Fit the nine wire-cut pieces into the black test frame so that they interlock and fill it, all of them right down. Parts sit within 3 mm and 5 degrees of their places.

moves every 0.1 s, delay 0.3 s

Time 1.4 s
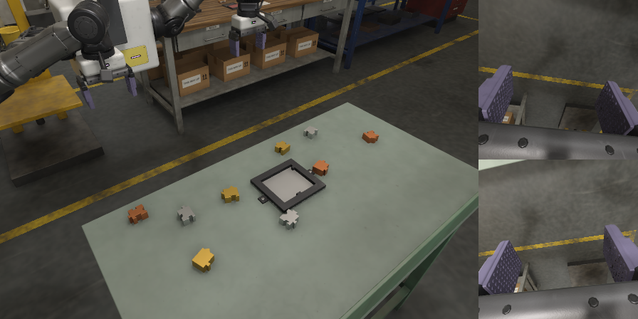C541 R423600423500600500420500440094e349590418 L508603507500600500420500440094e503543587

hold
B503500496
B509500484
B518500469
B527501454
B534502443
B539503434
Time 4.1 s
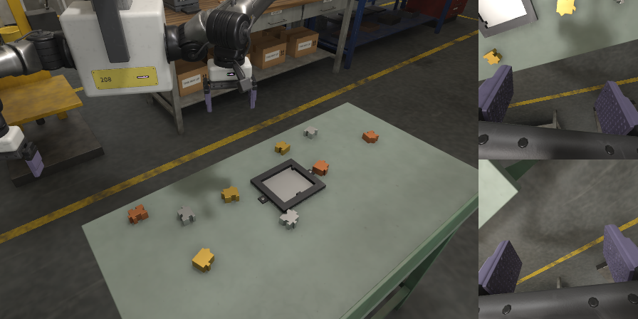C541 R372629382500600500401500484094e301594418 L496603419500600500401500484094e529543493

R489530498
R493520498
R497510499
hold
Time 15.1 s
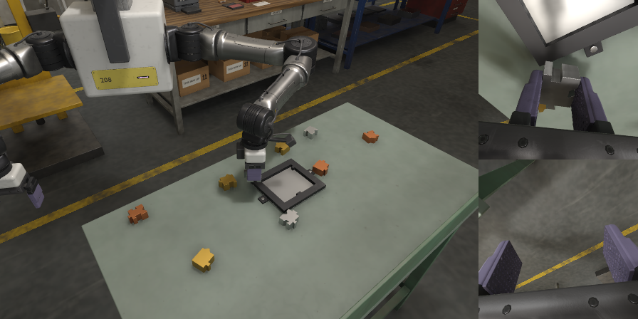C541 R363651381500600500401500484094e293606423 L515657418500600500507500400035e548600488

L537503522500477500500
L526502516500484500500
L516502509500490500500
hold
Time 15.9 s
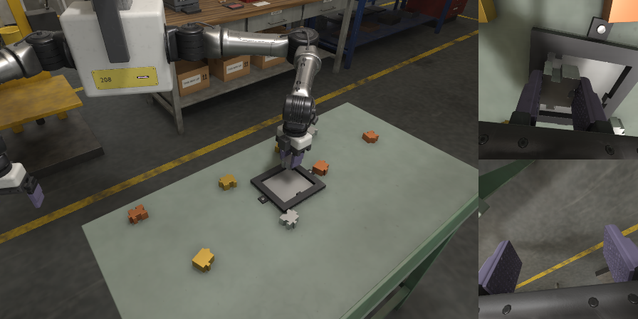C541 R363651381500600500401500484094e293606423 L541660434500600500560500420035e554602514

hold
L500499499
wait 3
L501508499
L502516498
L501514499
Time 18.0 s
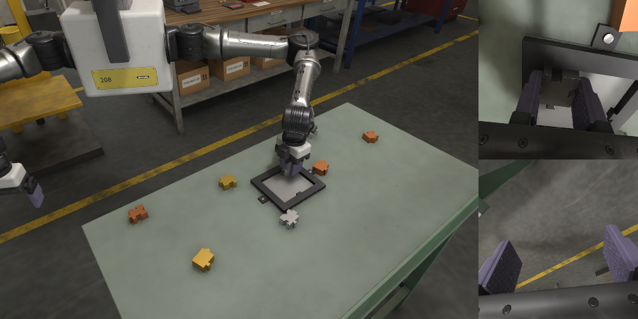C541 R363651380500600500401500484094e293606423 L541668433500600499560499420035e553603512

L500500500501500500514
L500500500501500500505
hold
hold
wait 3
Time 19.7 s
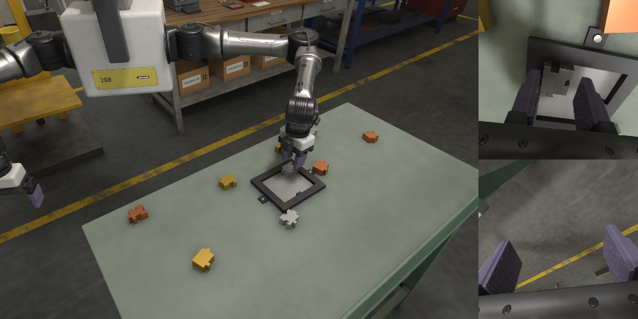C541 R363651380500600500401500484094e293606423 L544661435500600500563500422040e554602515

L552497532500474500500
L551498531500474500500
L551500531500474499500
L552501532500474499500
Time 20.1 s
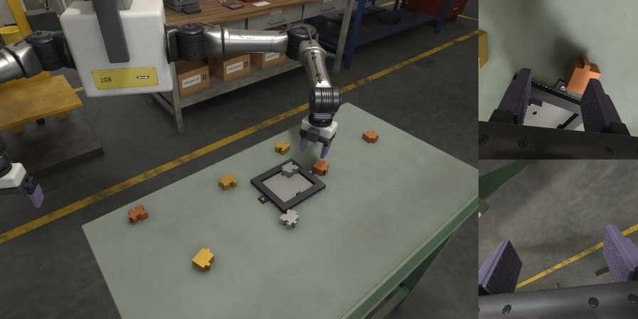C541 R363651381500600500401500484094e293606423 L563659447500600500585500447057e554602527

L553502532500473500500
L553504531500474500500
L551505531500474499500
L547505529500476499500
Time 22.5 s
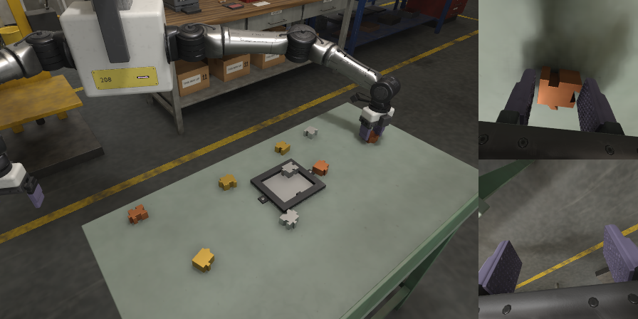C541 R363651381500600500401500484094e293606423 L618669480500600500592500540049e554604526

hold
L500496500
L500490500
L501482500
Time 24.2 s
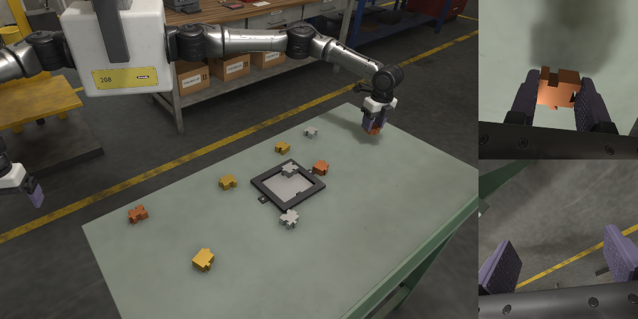C541 R363651381500600500401500484094e293606423 L616659478500600500595500531041e553602529

L466496474500540500500
L466496473500540500500
L466497473500540501500
L466497473500540501500
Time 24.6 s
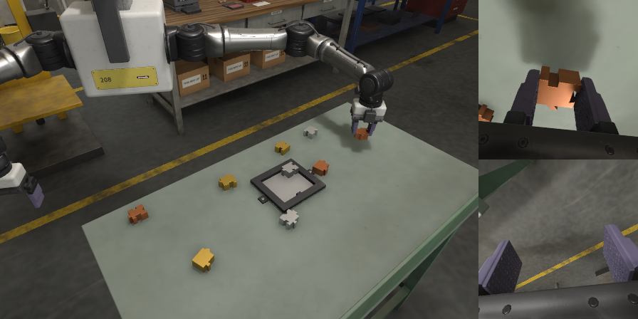C541 R363651381500600500401500484094e293606423 L603658468500600500598500478041e553602532

L467498474500540500500
L467499474500539500500
L466499474500539501500
L466499473500540501500
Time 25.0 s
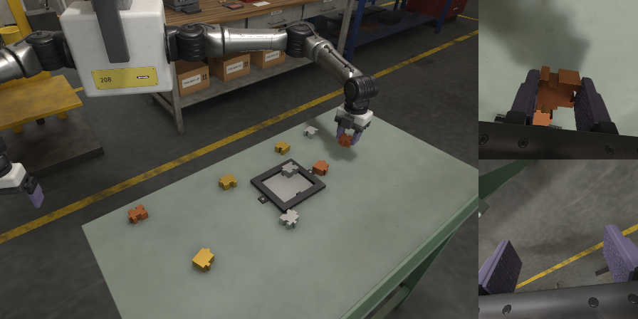C541 R363651381500600500401500484094e293606423 L588657457500600500568500427041e553602531

L467500474500540500500
L467501474500540500500
Re500500499 L467501474500539500500e500500479
L466502473500539501500e500500477
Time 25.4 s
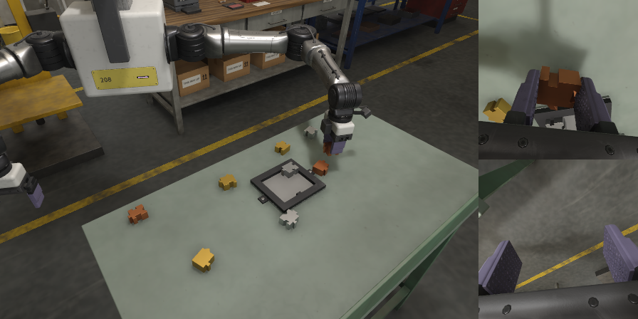C541 R363651381500600500401500484094e293606423 L573657445500600500514500401041e554603525

L466502473500539501500e499500476
L469503476500536500500
L473503479500532500500
L479503484500525500500
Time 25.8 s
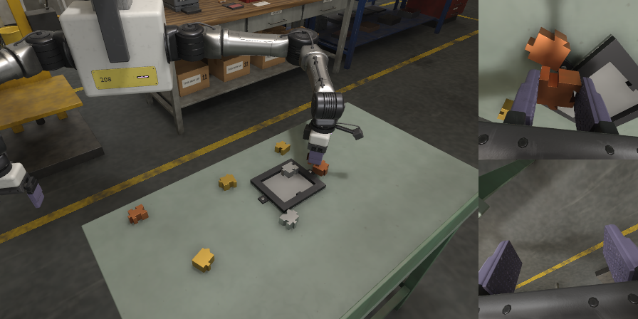C541 R363651381500600500401500484094e293606423 L559658434500600500456500410041e554603516

L486501490500517500500
L494500495500508500500
hold
L501499500500500500500
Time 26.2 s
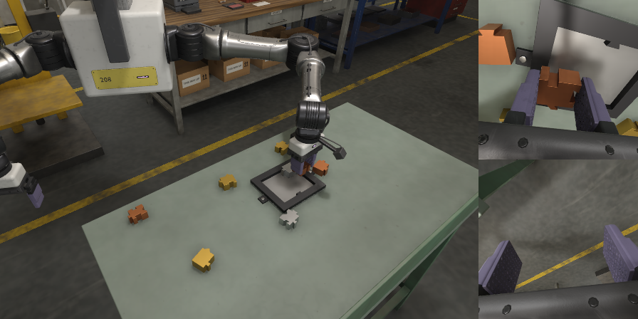C541 R363651380500600500401500484094e293606423 L548660426500600500423500437041e553604507

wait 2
L500502500
L500505501500501500500
L500506501
L500504500
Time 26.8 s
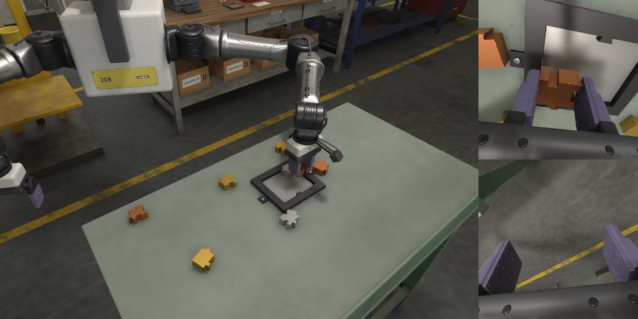C541 R363651381500600500401500484094e293606423 L547660425500600500420500440041e553604506

hold
L501500499
hold
L500499500
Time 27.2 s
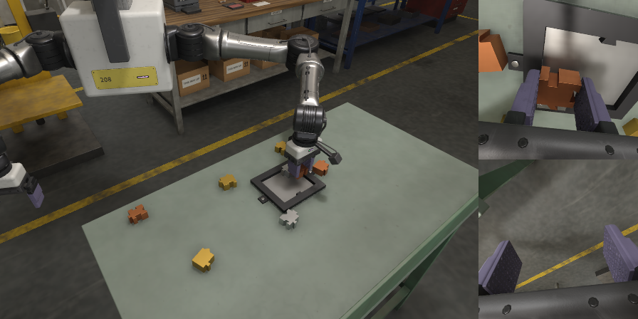C541 R363651381500600500401500484094e293606423 L547662425500600500419500441041e553605506

L500499500
L500502500
L500505500
L499506500
L500505500
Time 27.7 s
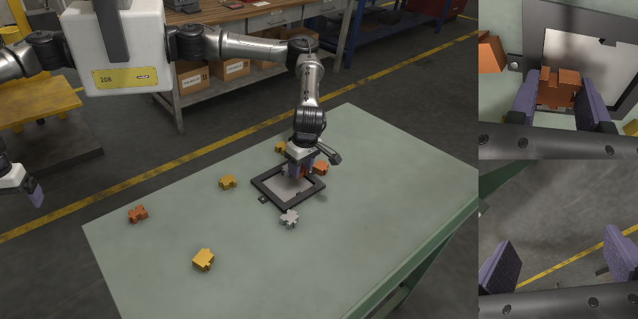C541 R363651381500600500401500484094e293606423 L547663425500600500419500441041e553605506

L500506500
L501506500
L501505500
L501503500
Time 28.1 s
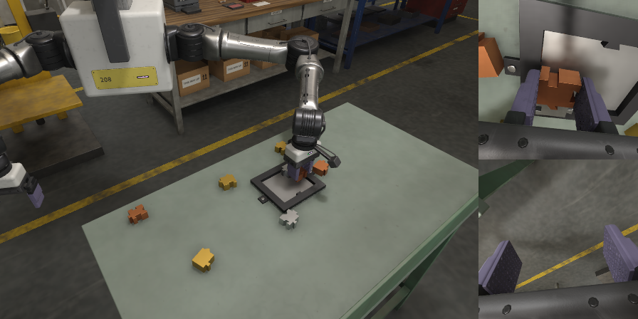C541 R363651381500600500401500484094e293606423 L547665425500600500419500441041e553606506

hold
hold
L500500500500500500514
L500500500500500500505
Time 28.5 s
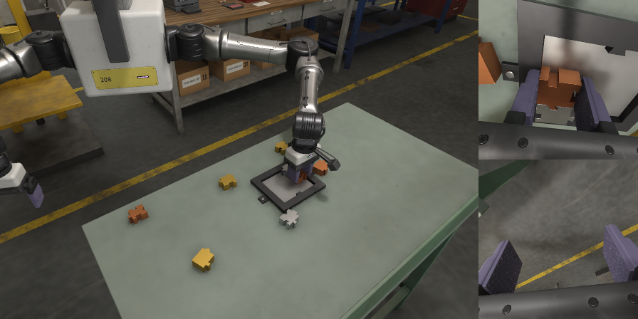C541 R363651381500600500401500484094e293606423 L547668425500600500419500441041e552606506

hold
hold
hold
hold
hold
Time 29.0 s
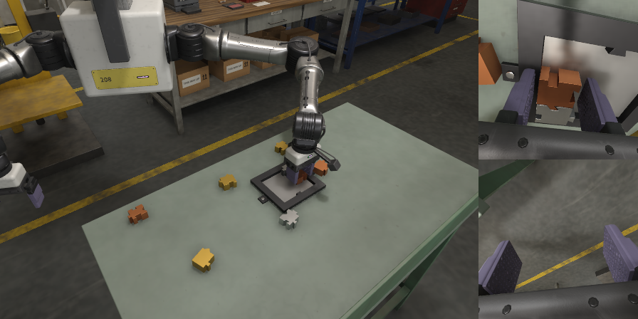C541 R363651380500600500401500484094e293606423 L547668425500600500419500441055e552607505

hold
L500493500
L501486500
L501484502
L502486506500501500505
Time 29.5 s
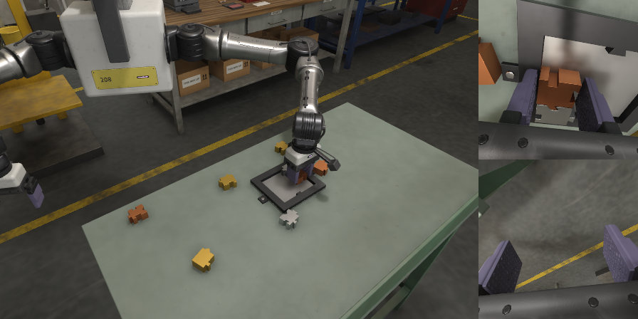C541 R363651381500600500401500484094e293606423 L547668425500600500419500441046e552607506

L505490517500508500500
L509493528500518500500
L514495543500528500500
L517495554500534500500
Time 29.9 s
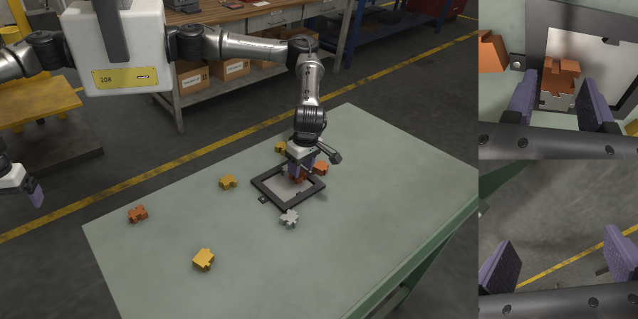C541 R363651380500600500401500484094e293606423 L547662427500600500419500441046e553605507

L518497558500537500500
L518499558501538500500e494494556
Re500502501 L518502558501539500500e490496554
L517504557501538501500e487496552
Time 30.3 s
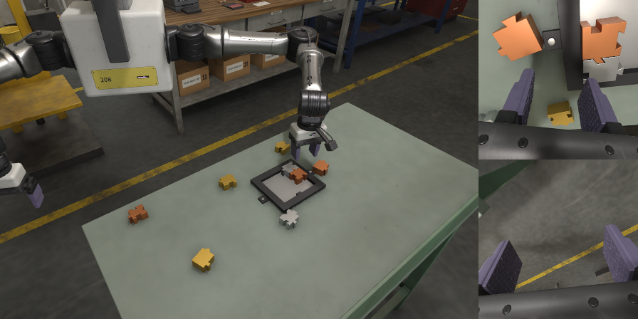C541 R363651380500600500401500484094e293606423 L553659444500600500403500475051e554603525

L516505553500535501500e485494547
L515507547500531500500e485494540
L511505535500524500500e488496529
L507504523500516500500e492497517
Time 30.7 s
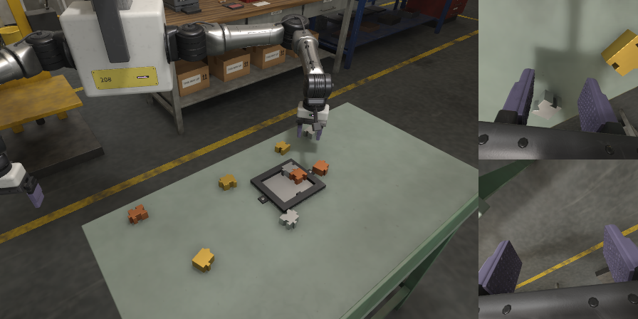C541 R363651380500600500401500484094e293606423 L560659469500600500405500531051e550600549

L504503511500508500500e496500509
hold
hold
hold
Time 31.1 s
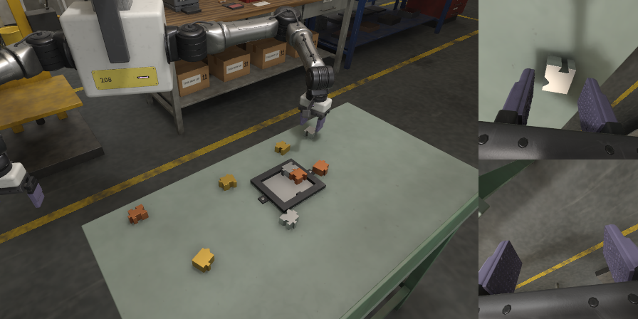C541 R363651381500600500401500484094e293607423 L565662485500600500423500563051e544598562

L501507500
L501515500501500500492
L501517500
L500514500
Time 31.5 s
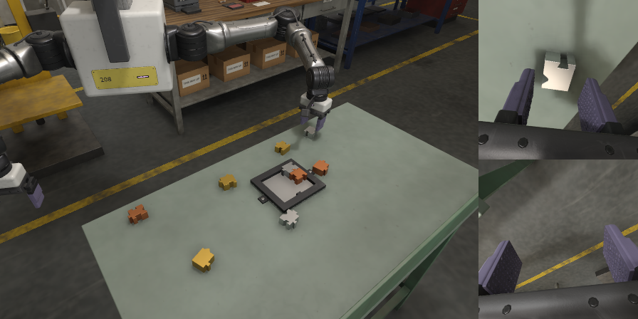C541 R363651380500600500401500484094e293606423 L566662485500600500424500565051e544599562

L500508500
hold
hold
L500500500500500500460
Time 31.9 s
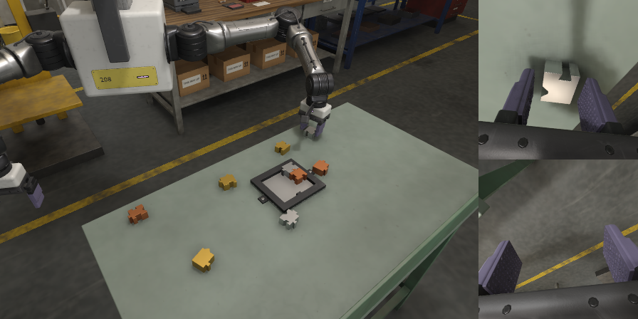C541 R363651380500600500401500484094e293606423 L566669485500600501424499565051e545599561

L500500500499500500460
L500500500500500500465
hold
L500499500
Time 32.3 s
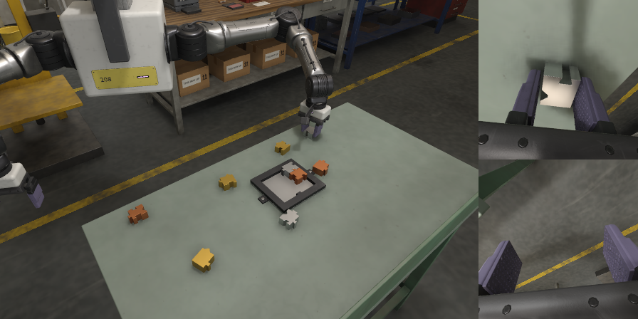C541 R363651380500600500401500484094e293606423 L566669485500600500424499565036e545599560

L500493500
L500485500
L501478500
L501475500
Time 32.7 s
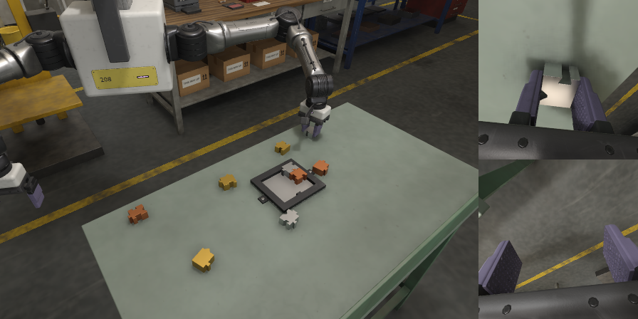C541 R363651381500600500401500484094e293606423 L566669485500600500424499565035e545599560

L500483500
hold
L500499499
hold
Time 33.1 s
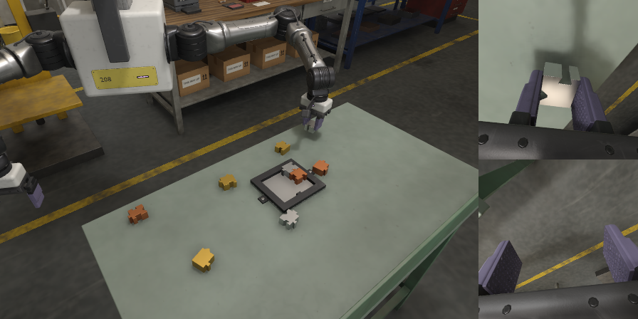C541 R363651381500600500401500484094e293606423 L566661486500600500424500565035e544598562

hold
hold
L497498491499491499500
L493497481499480500500e506505488
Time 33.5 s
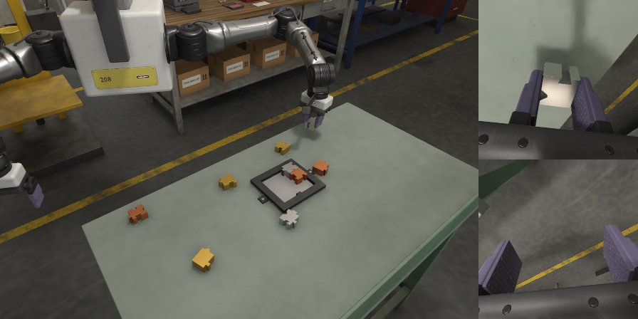C541 R363651380500600500401500484094e293606423 L566660485500600500424499565035e544598562

L489495471500471500500e509506480
L487494465500464500500e512506472
L485495463500461500500
L485496462499460500500
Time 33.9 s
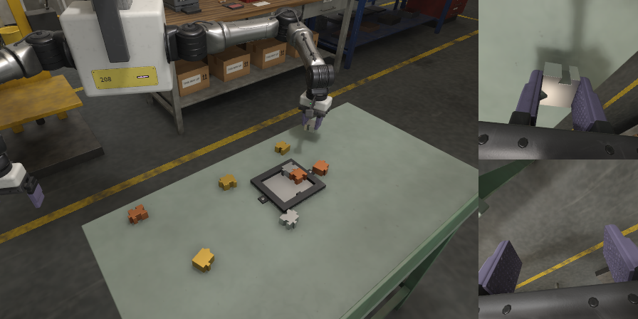C541 R363651381500600500401500484094e293606423 L564659480500600500413500549035e545598560

L485497462500459500500
L485497462500459501500
L485497462499460500500
L486498462499460500500
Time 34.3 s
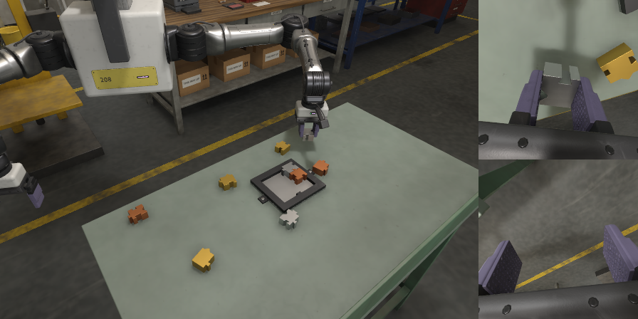C541 R363651381500600500401500484094e293606423 L558657464500600499400500493035e550600547

L486499462499460500500
L486499462500460500500
L485500462500460500500
L485500463499460500500
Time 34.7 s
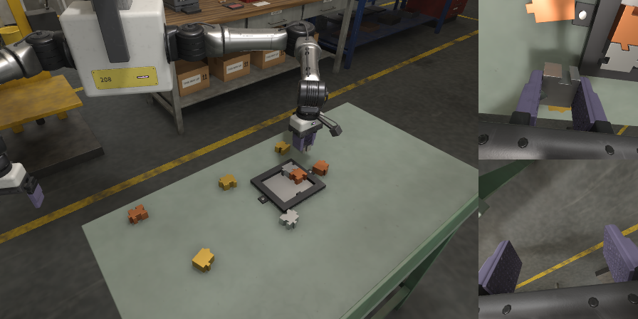C541 R363651381500600500401500484094e293606423 L551657448500600499422500438035e553602531

L485501463499459499500e498501462
L486502463500460499500
L486501462500460500500
L485502462499460500500
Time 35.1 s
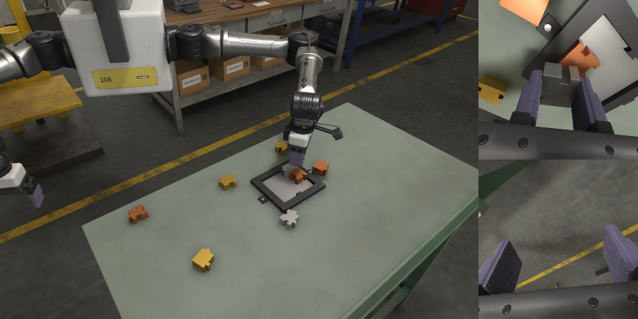C541 R363651380500600500401500484094e293606423 L546657433501600499464500407035e554604515

L486503465499463500500
L488503470500468500500
L491502477500475500500
L494501485500483499500
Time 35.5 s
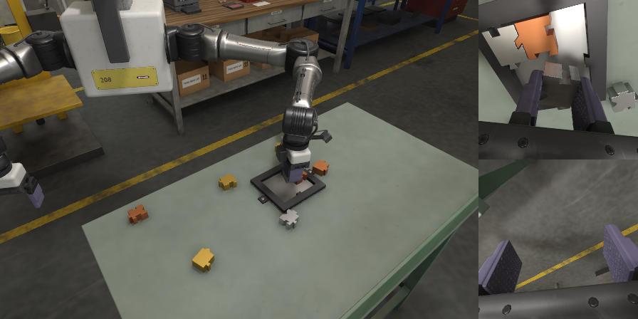C541 R363651380500600500401500484094e293606423 L539658415501600500530500404035e551605497

L498500493500491499500
L500500498
hold
hold
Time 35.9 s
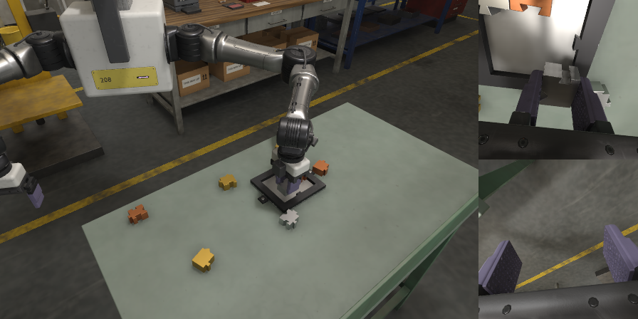C541 R363651380500600500401500484094e293606423 L535660406502600501559500419035e547606487

L500506500499501501500
L500512501499501502500
L500513502
L501510501e500500500
L501508499
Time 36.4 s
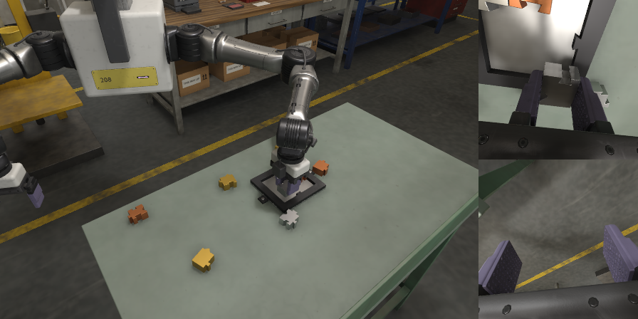C541 R363651380500600500401500484094e293606423 L535661406501600500559499420035e547607486

L500506498
L499505498
L500504498
hold
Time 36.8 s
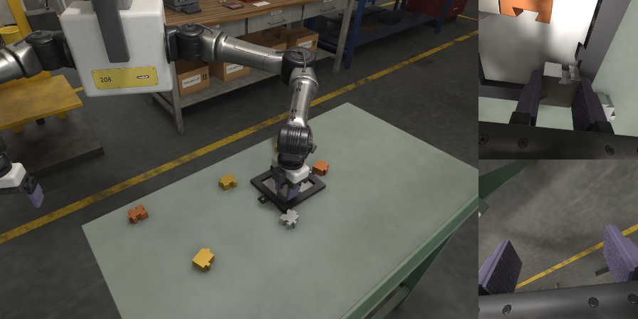C541 R363651381500600500401500484094e293606423 L535666406500600500559500419035e547608486

hold
L500500499500500500515
L500500499500500500505
hold
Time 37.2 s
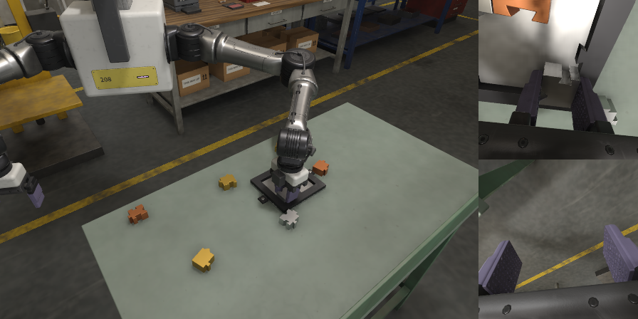C541 R363651381500600500401500484094e293606423 L535668406500600500559500419035e547609486

hold
hold
hold
hold
hold
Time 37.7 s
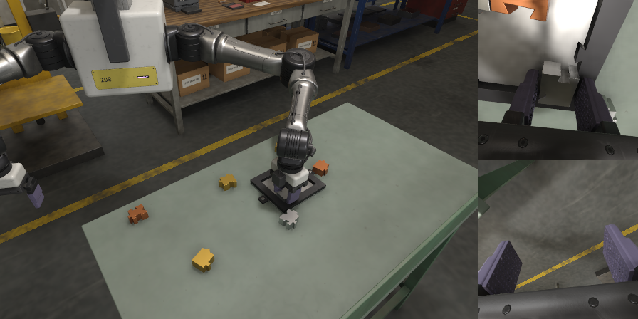C541 R363651380500600500401500484094e293606423 L535668406500600500559500419040e547609486

L500493500
L500486500
L500484502
L500486506500499500518
L501489516
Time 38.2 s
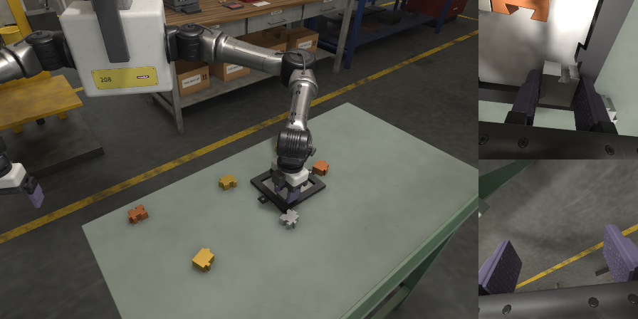C541 R363651380500600500401500484094e293606423 L535667406500600500559500419040e547608486

L502493528500498500500
L502495541500496500500
L502496551500495500500
L502497555500494500500
